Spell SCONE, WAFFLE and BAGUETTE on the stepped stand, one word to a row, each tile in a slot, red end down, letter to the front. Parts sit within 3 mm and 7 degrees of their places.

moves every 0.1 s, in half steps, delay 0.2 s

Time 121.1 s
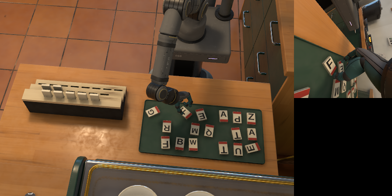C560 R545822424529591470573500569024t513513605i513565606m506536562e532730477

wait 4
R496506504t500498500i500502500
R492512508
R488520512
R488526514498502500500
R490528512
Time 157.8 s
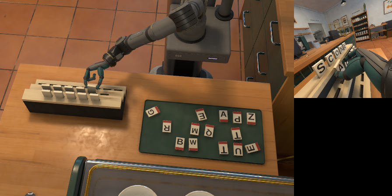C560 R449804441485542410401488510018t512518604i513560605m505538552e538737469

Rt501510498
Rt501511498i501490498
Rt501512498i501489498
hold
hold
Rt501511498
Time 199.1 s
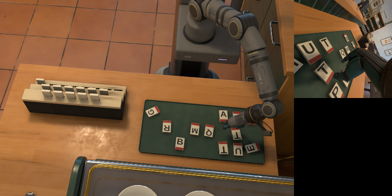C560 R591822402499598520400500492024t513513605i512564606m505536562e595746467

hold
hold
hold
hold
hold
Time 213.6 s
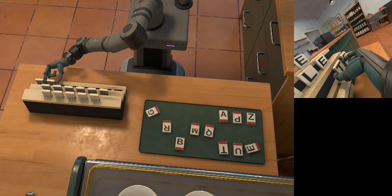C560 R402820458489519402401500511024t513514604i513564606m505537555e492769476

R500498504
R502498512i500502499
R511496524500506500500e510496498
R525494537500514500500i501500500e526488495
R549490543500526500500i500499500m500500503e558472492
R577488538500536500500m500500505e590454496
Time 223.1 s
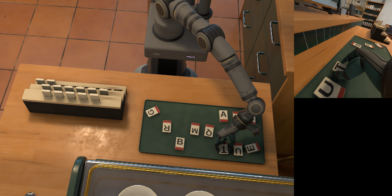C560 R580830382499585447400500502017t513518604i512559605m506536557e566765470

R483436536500524500500i501490498m500500498
R470432567500536500500
R457444599500540500500t501512497i501488497m500501499
R445458623500536500500t501515497i502485496e487380552
R436478638500526500500t501517496i502483495m500501499
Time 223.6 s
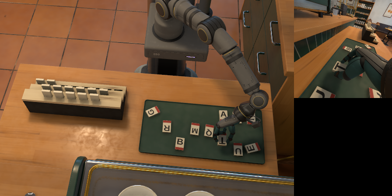C560 R577819389491585448401500517017t513518604i513560605m506537554e566756472

R430492646500516500500t502520494i503480493
R428504648502506500500t502523493i503477492
R428514648502496500500t503526491i504476491
R430526644502484502500i504475491
R432540636502472502500i503475491
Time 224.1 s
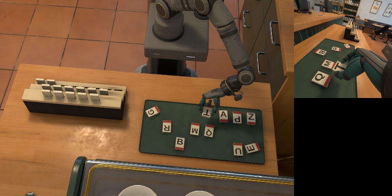C560 R563815419485585449405501530017t513518604i513559605m506538553e560730485

R441552618502464500500i499474490
R454560589502462500500t505527490i497472488
R469556557502470500500t506527491i500473489
R483548528502480500500t505525492i501475491
R492532510514490500500t505524492i499476491
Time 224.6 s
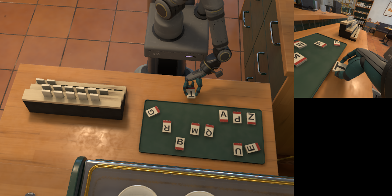C560 R552824443495584447401501510017t512519604i515559605m506538553e554719498

R496514498532496499500t504517496i499483495
R498502492554500499500t501509498i501492498m500501499
R498496486570502498500t500507499i501494499
R498496484582500498500t499507499
R500498486588500498500t499509499i501492499m500499500e478528441
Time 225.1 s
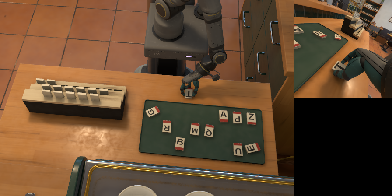C560 R550831447499594465400500502018t516518604i512559605m506538552e554719496

R500500486588498496500t500513497i502488497m500499501e486544430
R500502486588498496500t500512497i502489497e492560422
R500504488588498496500t499513497i502487497e486578412
R500506488588500498500t499515496i502484496e482596408
R500508490578500498500t500521494i503478493
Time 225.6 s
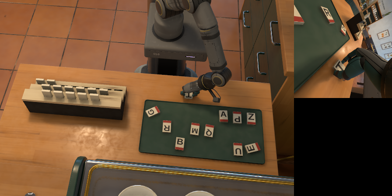C560 R550830446500596529400500502017t516519604i513560605m506538553e549726483

R498506492562500498500t501524492i504475491
R498506496540500499500t502526491i505473490
R498504500520498499500t502527490i505472489
R498504500t501526491i502472489
Rt503526491
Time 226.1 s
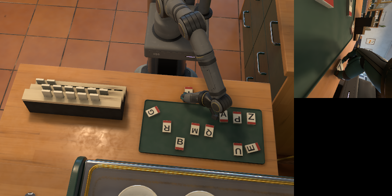C560 R550831446502571570400500503016t514520604i517560605m506538553e546744467

Rt502520494i503479493
Rt501512497i499487496m500501499
Rt501510498i498488497
Rt501508498i500491498
R498496500
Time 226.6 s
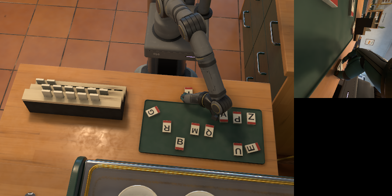C560 R550831446501570571400500502018t514518604i513559605m506538552e546746467

R498488500500502500500t501510498m500499501
R492474500498508500500t501512498i501489498
R482456502494516500500t501514497i502487497
R464444505486526502500
R442440508476538505500t501514497i502485496
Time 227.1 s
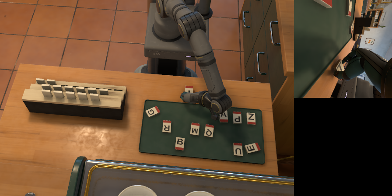C560 R550828446503571571400500504018t515518604i513560605m506538553e546745467

R418442510464544509500
R398444515458548515500
R382450517452546519500
R370456517451542525500t500515496
R362460518451536529500t500518496i502482495
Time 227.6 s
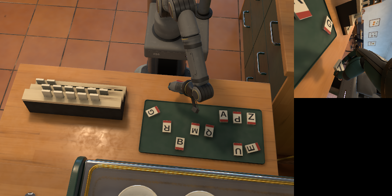C560 R535817447516585549406499533018t515518604i513559605m506538553e536729475

R356466518453530531500t501521494i503479493
R354470518455522533500t501524493i503477492
R352474520455516535500t502526492i504475491
R350478520457510537500t502528491i504473490
R350480518457506539500t502526491i504474490
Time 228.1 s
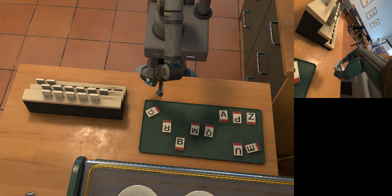C560 R504809449504599512417497556017t514518604i512559605m506538553e529716492

R348484516457500539500i501475491
R350488516457496539500t503525492
R352490518457490539500t507527490i496473488
R360492516459486537500t508528490i497471488
R376496513463482533500t508526491i499474489
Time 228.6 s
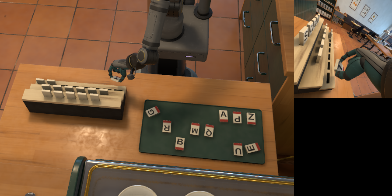C560 R470805452476595479421493561016t511519604i520559605m506538553e525712502

R396500511469482527500t504524493i504478493
R414502508473482523500t500519495i503482495
R428502508476482519500t498516496i502485496e485510478
R436504506478482515500t497514496i501486496
R442504506480482513500t498513497i502487497
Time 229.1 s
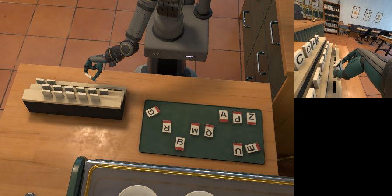C560 R445804455461579452416491553017t518519604i513559605m506538553e521712503

R444506505480484513500t498515497i502486497
R444506505480482513500i502485496
R442508506478480513500t499510498i501490498
R440510506476476513500t500509498i502491498
R436514506472470513500t500511498i502489498
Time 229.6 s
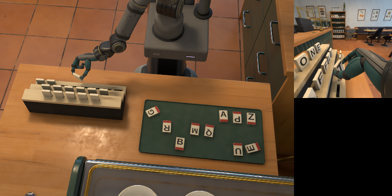C560 R432805456461567436410489543018t515518605i512559605m506538553e515715498

R432518506470462513500t500513497i502487497
R436526506470460509500t500516496i502484496
R444534505474460507500t500518496i502483495
R460536505480466505500t501520495i503481494
R478534503488476502500t501519495
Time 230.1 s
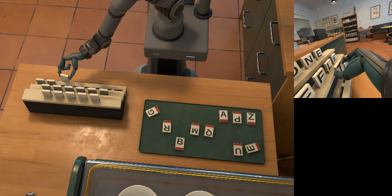C560 R418808457474549416403488523018t515518605i512559605m506538553e497723497

R490524502t500516496i502485496
R496512500t499510498i501490498
R500504500500498500500t499508498i501492498
hold
hold
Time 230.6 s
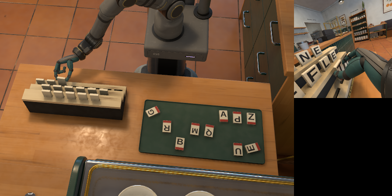C560 R414814457485542410401488510018t514518605i512559605m506538553e486732497

Rt501510498i502491498
Rt501512498i502489498
Rt501513497i502488497
Ri501487497
hold
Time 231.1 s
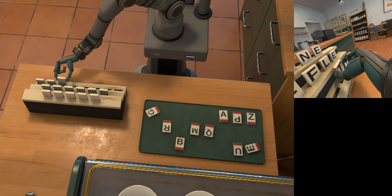C560 R414814457486542410401488510018t514518604i513559605m506538553e486732497

hold
Rt501512498
R500500498
hold
R500498498i502489498
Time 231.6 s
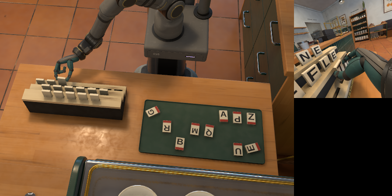C560 R414814457486542410401488510018t514518604i512559605m506538553e486732497

R500498498t500512498
hold
Rt500510498i501489497
Ri501490497
Rt500509498i501491498
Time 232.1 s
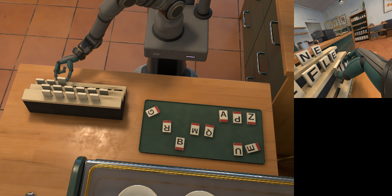C560 R414814457486542410401488510018t513518605i513559605m506538553e486732497

R502500498504502502500
R504500498506504506500t501511498i502490498
R504502498506504506500i502489498
R504504498504502504500
R502506500
